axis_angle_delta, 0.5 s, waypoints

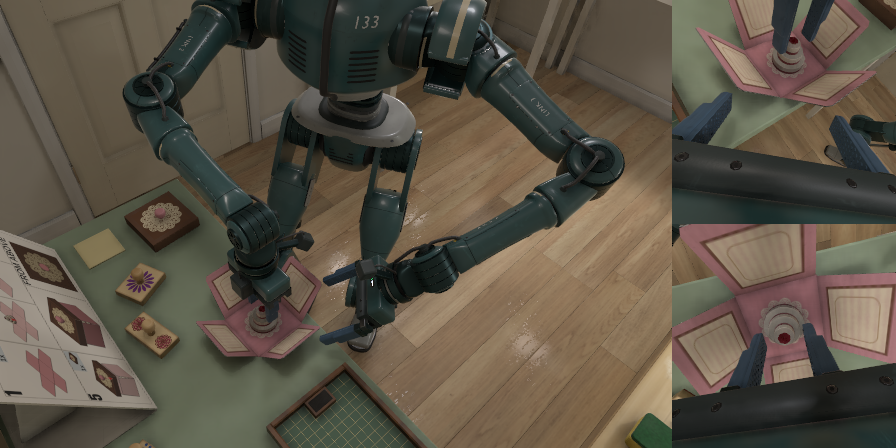R 512 22 53, 0 1 -100, 46 89 0, 42. L 475 135 53, 23 -74 -63, -95 -30 1, 110. Base. Camera 952 274 839, -64 -19 -75, -33 94 5

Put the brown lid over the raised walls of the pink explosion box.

right position: -1.9 -4.3 6.7; rotation: 0.83 0.56 0.00 0.3; gripper: 4.7
left position: 0.0 0.0 0.0
base: 0.0 0.0 0.0
